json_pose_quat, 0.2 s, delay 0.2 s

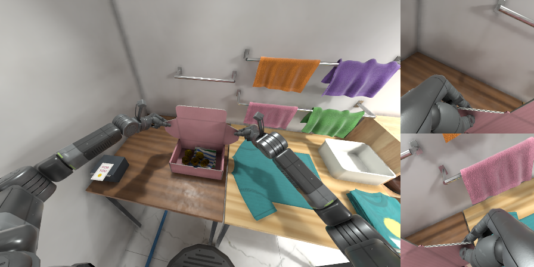R 595 -94 968, 41 71 -58, 81 -57 -12, 0, tips 13 41 124, 16 53 126, 7 44 66, -10 41 59, -22 40 53. L 614 254 969, 33 -75 -58, -87 -48 11, 0, tips 13 -40 124, 16 -53 126, 6 -44 66, -10 -42 59, -21 -40 53. Base. Head 8 42. Camera 84 13 1426, 72 10 -68, 14 -99 0
{"right": {"position": [0.595, -0.094, 0.968], "rotation": [0.257, -0.799, -0.386, -0.382], "gripper": 0.000, "thumb": [0.013, 0.041, 0.124], "index": [0.016, 0.053, 0.126], "middle": [0.007, 0.044, 0.066], "ring": [-0.010, 0.041, 0.059], "little": [-0.022, 0.040, 0.053]}, "left": {"position": [0.614, 0.254, 0.969], "rotation": [0.276, 0.777, -0.430, 0.368], "gripper": 0.000, "thumb": [0.013, -0.040, 0.124], "index": [0.016, -0.053, 0.126], "middle": [0.006, -0.044, 0.066], "ring": [-0.010, -0.042, 0.059], "little": [-0.021, -0.040, 0.053]}, "base": [0.000, 0.000, 0.000], "head": [0.140, 0.735]}

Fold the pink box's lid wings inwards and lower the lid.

{"right": {"position": [0.590, -0.085, 0.968], "rotation": [0.250, -0.817, -0.343, -0.391], "thumb": [0.018, 0.047, 0.122], "index": [0.017, 0.045, 0.124], "little": [-0.021, 0.040, 0.053]}, "left": {"position": [0.608, 0.247, 0.969], "rotation": [0.269, 0.796, -0.388, 0.378], "thumb": [0.017, -0.045, 0.122], "index": [0.018, -0.045, 0.123], "middle": [0.006, -0.045, 0.066]}}
